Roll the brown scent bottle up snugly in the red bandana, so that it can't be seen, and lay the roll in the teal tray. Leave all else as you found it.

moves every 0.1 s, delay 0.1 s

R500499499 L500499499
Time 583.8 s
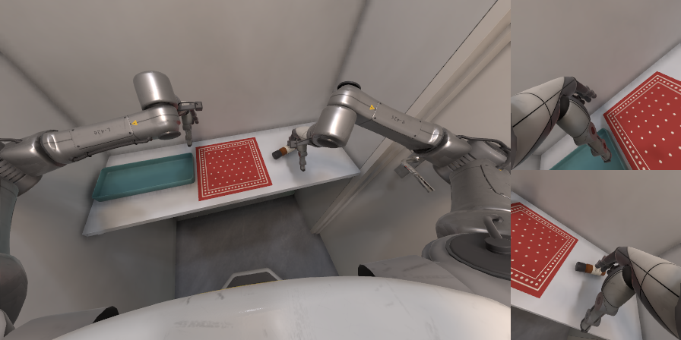C553 R537614353500600500486500599104t509490633i525612635m507613635r489613631e625576309 L443602371500600500514500401104t509510633i525388635m506387635r489387631e372565296

Le505514501
Le511534500
Le518548499
Le524552499
Le529551499
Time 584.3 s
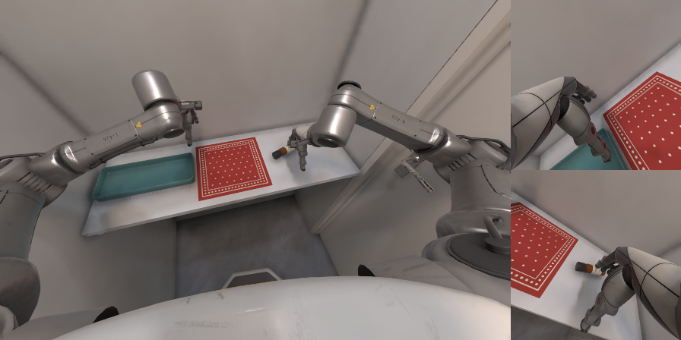C553 R537614353500600500486500599104t509490633i525612635m507613635r489613631e625576309 L443602371500600500514500401104t509510633i525388635m506387635r489387631e376576296

Le533549499
Le538546499
Le542543499
Le539534500
hold
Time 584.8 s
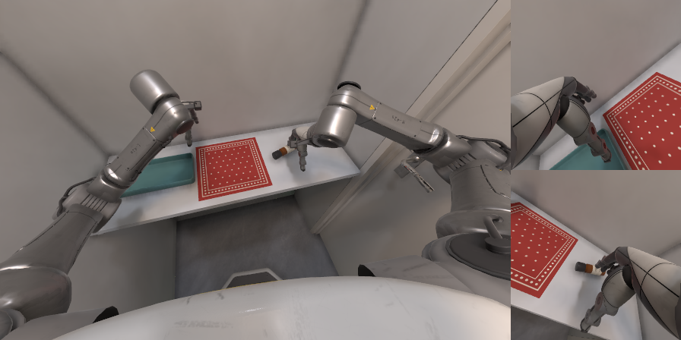C553 R537614353500600500486500599104t509490633i525612635m507613635r489613631e625575309 L443603371501600500514500401104t509510633i525388635m506387635r489387631e393602295

Le509506501
hold
hold
hold
Rm500499500
Ri497500500m499484499r500491501
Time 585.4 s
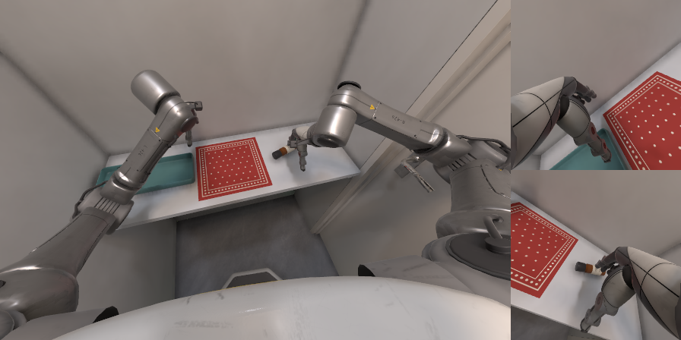C553 R537614353500600500486500599104t509490633i525612635m507613635r489613631e625575309 L443602371500600500514500401104t509510633i525388635m506387635r489387631e399606295

Ri494500500m498457486r499460495
Ri493500499m500442461r500434467
Ri495500499m501456450r500446446
Rm502481463r502475453
Rr501497474
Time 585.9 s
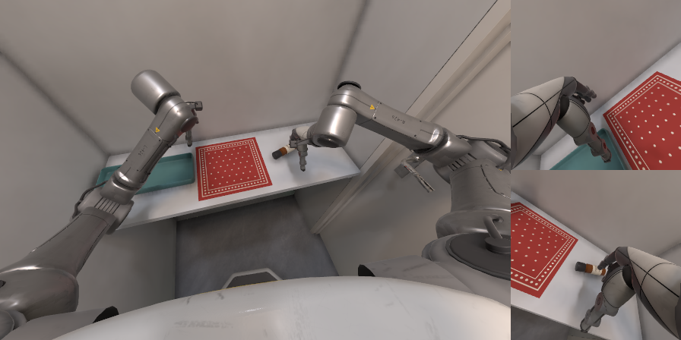C553 R537614353500600500486500599074t509490633i517612634m506549590r488544588e625575309 L443602371500600500514500401104t509510633i525388635m506387635r489387631e399606295

Rm500499495
Rr500500495
Rr500500498
R499500500t500504501i499493502 L498500499t500498500i500502500m500502500r500502500
R499503506502497499500t501507501i499489502 L490502499501499500500t501495501i500505501m500505500r500505500
R498507515503493499500t502510500i500487501 L482504500503498500500t501492500i500508500m500508500r500508500
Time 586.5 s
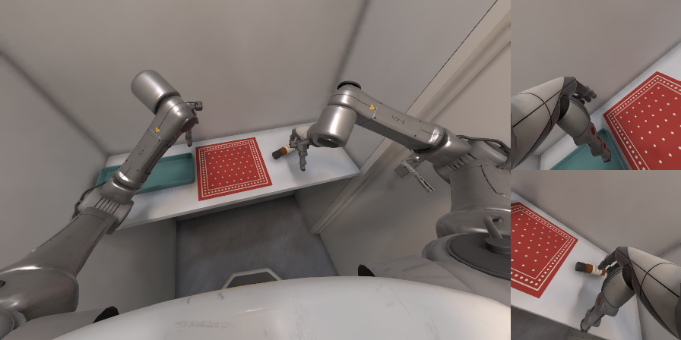C553 R537614354500600500486500599072t509491633i516610634m506547580r489543571e625576309 L443602371500600500514500401104t509509633i525389635m506388635r489387631e399606295

R498513525504489498500t501510500i500489500 L476505500503498500500t501491500i500509500m500510500r500510500
R498517532506486498500t501510500i500490500 L474506500503498501500t502490500i500510500m500511500r500510500
R498519537507484498500t502510500i500496500 L473507500504497501500t502490500i500510500m500511500r500510500
R498520538507484498500t501509500i500496500 L473507500504497501500t502490500i500510500m500511500r500511500
R498520537507484498500t500503500i500496500 L474507500504498501500t501495500i500504500m500505500r500505500
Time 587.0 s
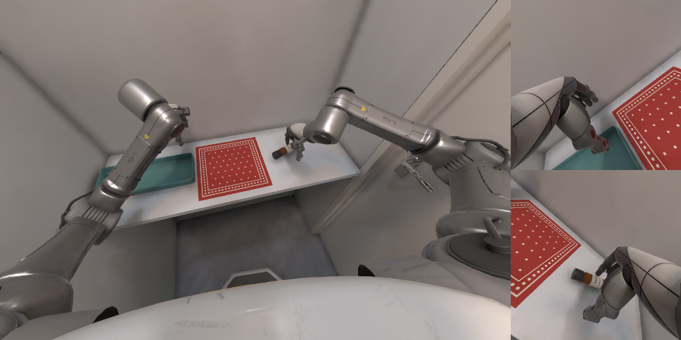C553 R536622368503600508465494594047t511507634i516592636m506547580r489543571e625577309 L431606372499600505518505402075t511495634i525403636m506403635r489402631e392609288

R498518534507485498500t500499500i500501500 L473507501503498501500t500500501m501500500r500504500
R499513526506489498500t500507500i500493500m500500499r500500499 L473506501503497500500t500494500i500504500m500502500
R499509518505492499500t500499500i500499500m501500500r501500500 L473506500504497500500t500499500i500501500m500502500
R499504508t500502500r500500501 L477506499504498501500t500498500i500502500
R500500502r500500501 L481504499503498501500t500501500
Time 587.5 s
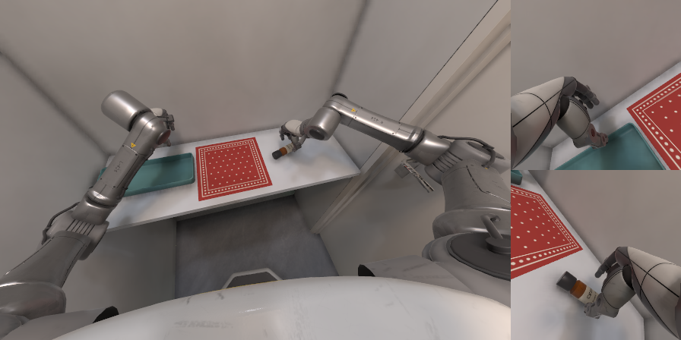C553 R535630385504598518445487582037t512514634i516587636m507547580r489543571e622578311 L417610373498599511522511403061t512487634i525410636m507410635r489409631e386611279

L489502499
Rm499500500
hold
hold
L500499499
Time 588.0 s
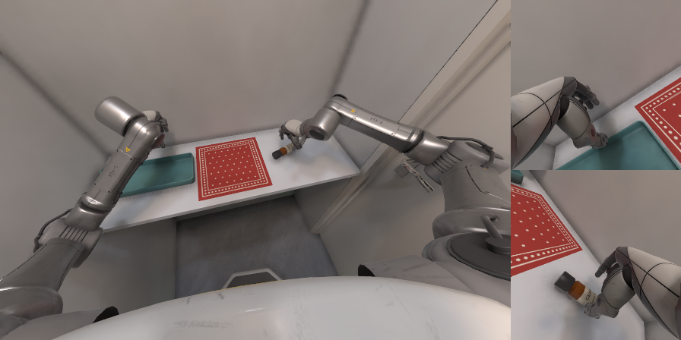C553 R535631386504598519444486582039t512513634i516589636m506547580r489543572e622578311 L412611374497599513524514404061t512488634i525411636m507410635r489410631e384611276

hold
R499498498 L500498498
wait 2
R500499498
hold
R500500499
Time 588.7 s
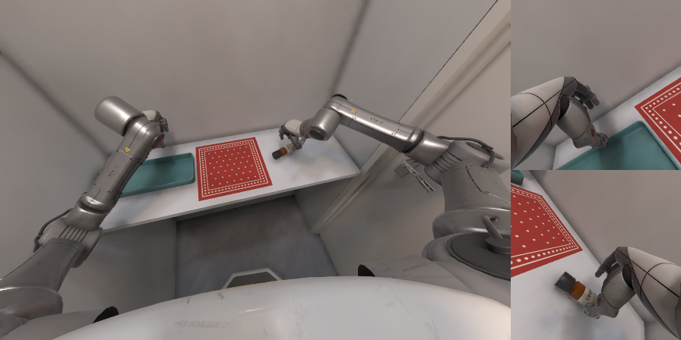C553 R535631385504598519444486582039t512513634i516589636m506547580r489543572e623578311 L412611374497599513524514404061t512488634i525411636m507410635r489410631e384611276

R500507500e497509499
R499515500
R499520500
R499522500i500499500
R500520501t500503500i500495500
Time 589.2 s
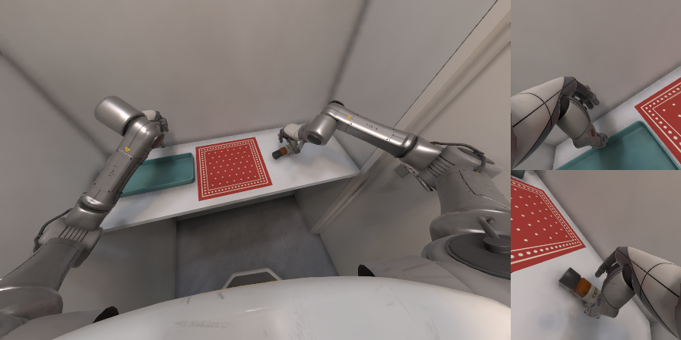C553 R535637386504598519444486582039t512513634i516589636m506547580r489543572e621582310 L412611374497599513524514404061t512488634i525411636m507410635r489410631e384611276

R500516500t501506500i500492500
R500509499500499500500t501509500i500490500
R500503499t501508500i500489500
Rt501508500i500489500
Rt501508500i500499499
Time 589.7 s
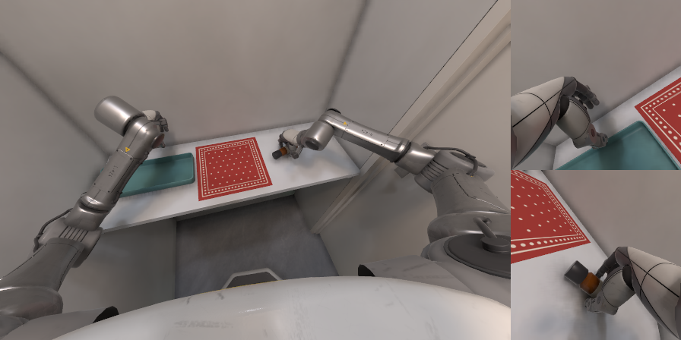C553 R535643386504598519443486581023t514522634i516577636m506547580r489543572e620585309 L412611374497599513524514404061t512488634i525411636m507410635r489410631e384611276

Rt500499500i500497499
Rt500508498i501486497m500500498r500500498
R500497499t501518495i503475493m500500496r500500497
R500487499500502500500t502528492i504471490r500500497
R499474499501505500500t502528492i504474491m500500497r500500497
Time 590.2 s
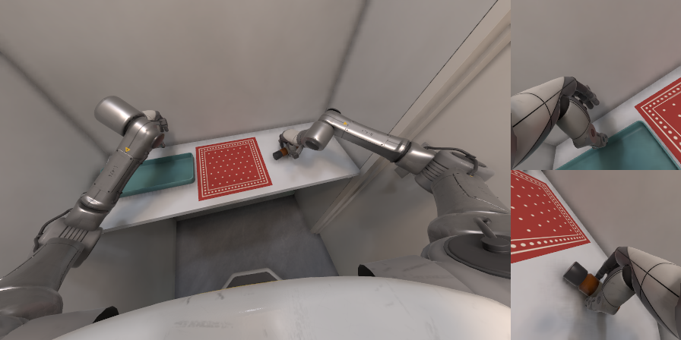C553 R535643386504598519443487581020t514523634i516572635m506547577r489543569e620585309 L412611374497599513524514404061t512488634i525411636m507410635r489410631e384611276

R495462498501507500500t503529491i505472490m500500497r500500497
R488457495500508500500t503529491m500500497r500500497
R473467491500508500500t502529491m500500497r500500497e480500518
R458482488500508500500t502528492m500500497r500501497e467512522
R451494486500507500500t502528492m500500497r500501497e459517524
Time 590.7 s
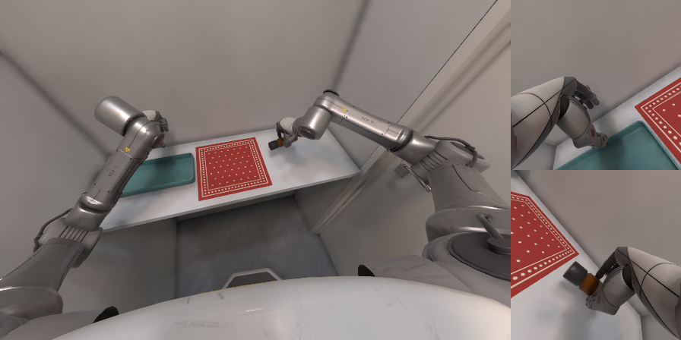C553 R527627384505598519455485588019t514525634i517573635m507547572r489544565e617581314 L412611374497599513524514404061t512488634i525411636m507410635r489410631e384611276

R449499485500506500500t502528491m500500497r500501497e455517523
R449502484500506500500t502528491m500501498e452517521
R449502484500506499500t502528491m500501498r500501498e450515519
R450502484500505500500t502528492m500501499e448513517
R450502484500505500500t502528492m500501499r500502499e448509515
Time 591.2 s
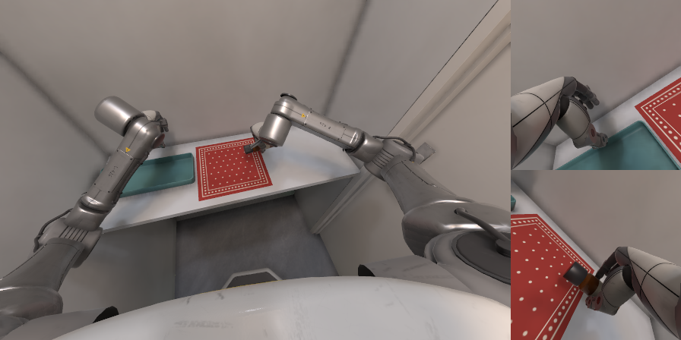C553 R501627377508598518465486593019t514525634i517573635m507548568r489545561e595590325 L412611373497599513524514404061t512488634i525411636m507410635r489410631e384611276

R450502484500506500500t502528492e448495519
R451503484501506500500t502528492e449481522
R456508486501505500500t502528492e452477520
R463514488500504500500t502528491e458481514
R478522492t502528491e472485509
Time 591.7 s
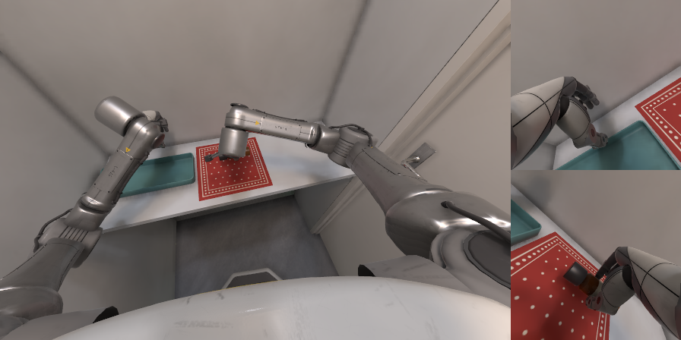C553 R476631369510598518475485596020t514524634i517573635m507549568r489547560e569586334 L412611373497599513524514404061t512488634i525411636m507410635r489410631e384611276

R493527497t502528491e487489505
R501524499t502528492e495490504
R502516499t502528492e496490504
R502507499t502528492e497495502
R501501499t503528492e499498501 L500499499
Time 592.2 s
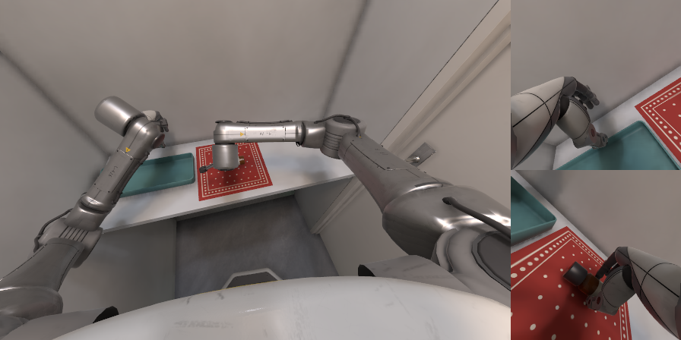C553 R472643368510598517476485596020t514524634i517573635m507549568r489547560e560580338 L412611373497599513524514404061t512488634i525411636m507410635r489410631e384611276

Rt503528492
Rt503528491
Rt503528491
Rt503528492
R502499499t503528492
R503499500t503528492
Rt503528492
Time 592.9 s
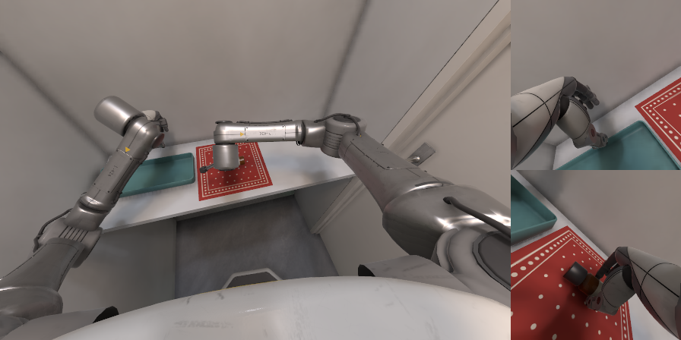C553 R473643368510598517476486596020t514525634i517573635m507549568r489547560e560579338 L412611374497599513524514404061t512488634i525411636m507410635r489410631e384611276

Rt503528492
Rt503528491
Rt503528491
Rt501515497i502485496
Rt500500501i500499500
Rt500499500i500501500
hold
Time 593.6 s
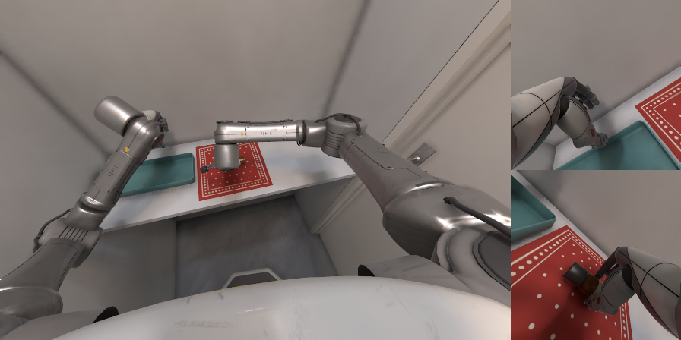C553 R473643368510598517476486596022t514523634i517573635m507549568r489547560e561579338 L412611374497599513524514404061t512488634i525411636m507410635r489410631e384611276

Rt500501499i500501500
Rt500500499
Rt499496500i500505500m500500501
Rt499493500i500510500m500499506r500498505
Rt499492500i500511499m500498508
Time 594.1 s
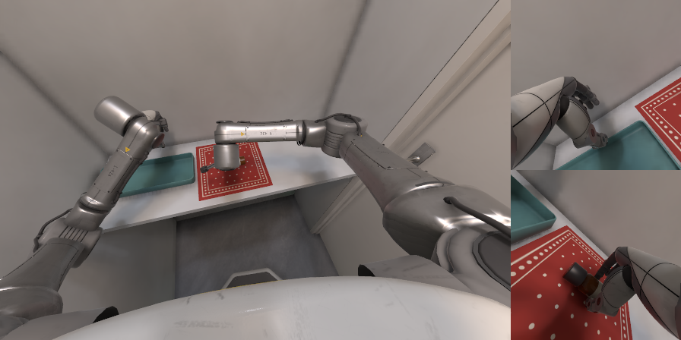C553 R473643368510598517476486596026t514521634i517576636m507549568r489547560e561579338 L412611374497599513524514404061t512488634i525411636m507410635r489410631e384611276

Rt500496500i500507500m500498508r500499506
Ri500502500m500500506r500499506
Rr500499505
R501494499m500501502r500499504
R501484499
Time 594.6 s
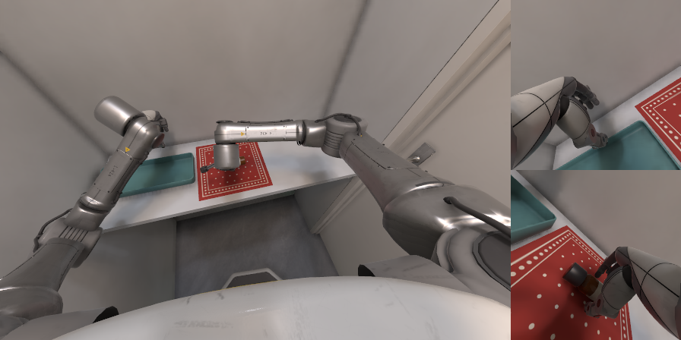C553 R473643368510598517476486596036t513514634i517587635m507547579r489544569e561579338 L412611374497599513524514404061t512488634i525411636m507410635r489410631e384611276

R502476495t501503500i500497500m500500501
R504472489499500501500i500495500
R507477479498500503500
R510487466497500505500t500503500i499497500e516503498
R512498459496499507500e518512494
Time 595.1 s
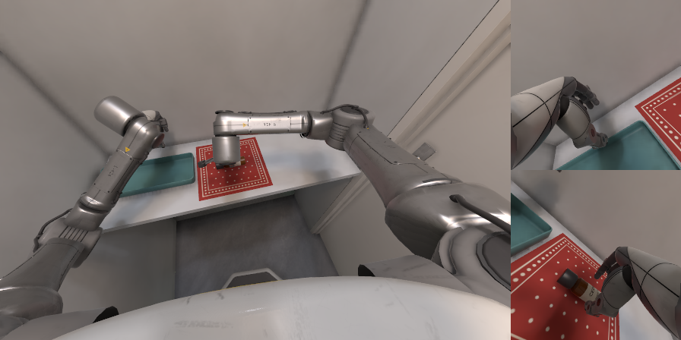C553 R474632364507598516476486596032t513517634i517582635m507547580r489544571e563573340 L412611374497599513524514404061t512488634i525411636m507410635r489410631e384611276

R513504458495499507500i500499500e519517492
R511511465496499505500i501497500e514517492
R507520475t500506500i501491499m500500498r500500498
R504524483t500501500i499500500m500500501r500499500
R503523489t500501500i499503500m500500501
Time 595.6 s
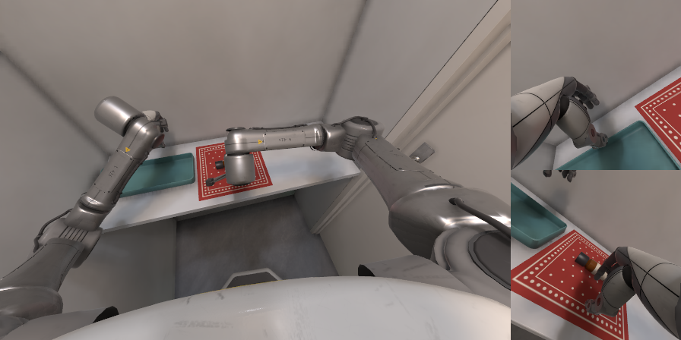C553 R478636346497599511476489596026t514520634i517578635m507547580r489544571e571581337 L412611374497599513524514404061t512488634i525411636m507410635r489410631e384611276

R502515493r500500501
hold
R501501499
hold
hold
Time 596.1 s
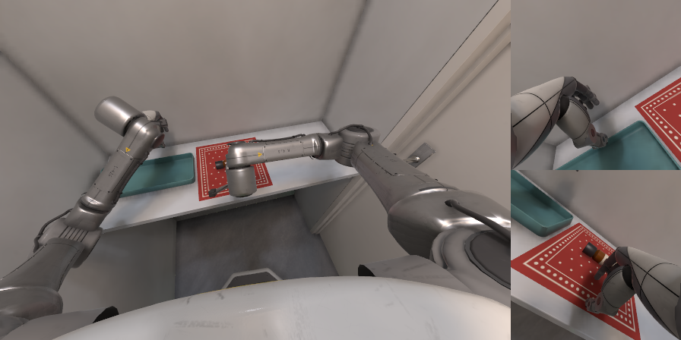C553 R479643343498599510476490596026t514521634i516581635m507547580r489543571e571585335 L412611374497599513524514404061t512488634i525411636m507410635r489410631e384611276

R501499499
hold
R501502499
R501505500
R499504506
R498501513
R497502517
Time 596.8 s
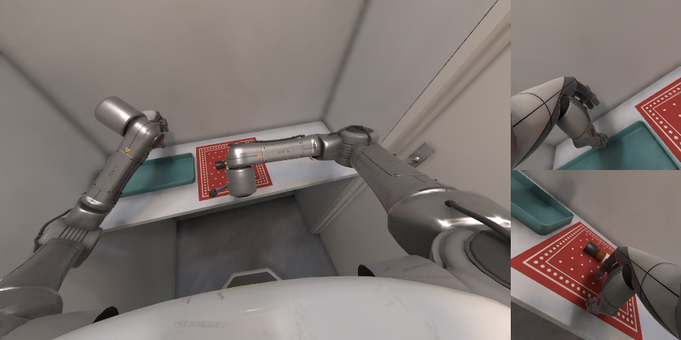C553 R479644344498599510476490597027t514521634i516581635m507547580r489543571e571585335 L412611374497599514524514404061t512488634i525411636m507410635r489410631e384611276

R497501516t500502500i500498500
R499500510t500504500i500497500
R500499502t501511499i501490499m500500498r500500498
R502499496t502521496i503480496m500500496r500500497
R503499492t503531491i504470490r500500497
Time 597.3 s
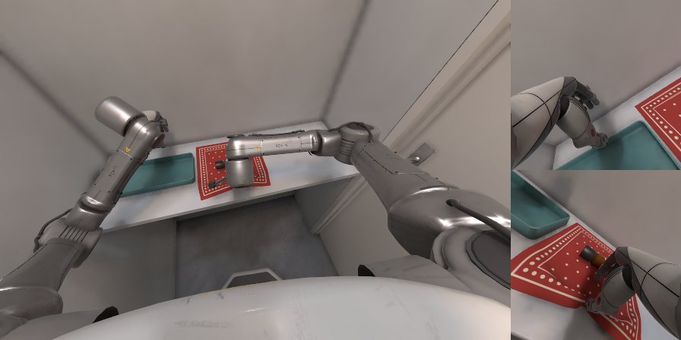C553 R478644349498600509476490597022t514524634i516577635m507547580r489543571e571583335 L412611374497599513524514404061t512488634i525411636m507410635r489410631e384611276

R503499493t502524493i503477492m500500497r500500497
Rt497485504i497516504m500500502r500500503
Rt496480505i497522506
R500499499t498491503i498510504m500500504r500500503
Rt501517496i502483496m500500499r500500498
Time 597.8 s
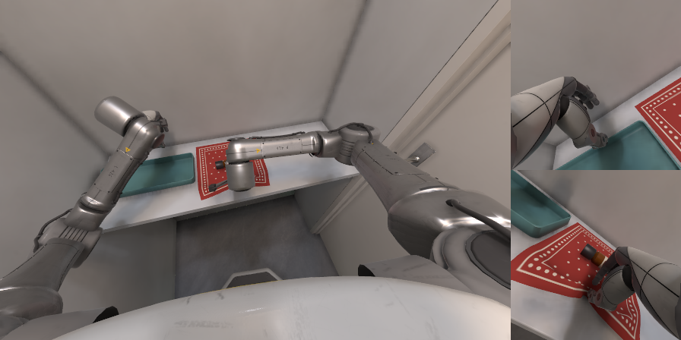C553 R478644347498599510476490596011t515531633i517570635m507547578r489543571e571584335 L412611374497599513524514404061t512488634i525411636m507410635r489410631e384611276

Rt500502500i500497500m500500501r500500501
Rt500499501i500501501r500500501
Rt499497502i499502502
hold
Rt500504500i500495500
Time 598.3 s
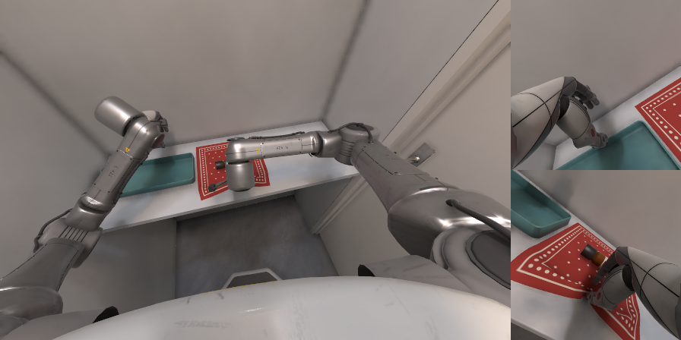C553 R478644347498599510476490596007t516534634i517567636m507547580r489543571e571584335 L412611374497599513524514404061t512488634i525411636m507410635r489410631e384611276

Rt501505500i501495500
Ri501495500
Rt501504500i501495500
Rt500504500i500495500
Ri500495499
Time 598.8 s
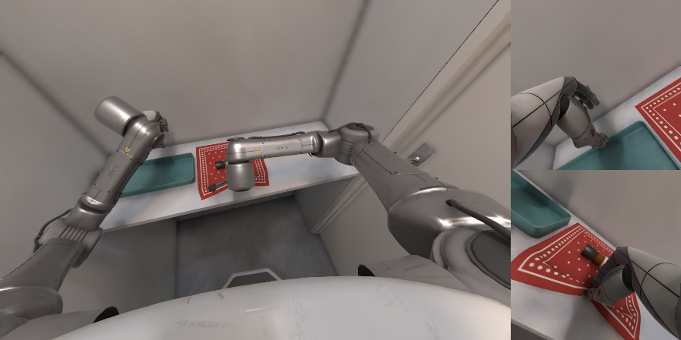C553 R478644347498599510476490596000t517541634i518559636m507547580r489543571e571584335 L412611374497599513524514404061t512488634i525411636m507410635r489410631e384611276

Rt501504500i501494498
Rt501506500i501494498
Rt501505500
Rt501514495i502486495m500500499r500500499
Rt503528488i505472488m500500496r500500497
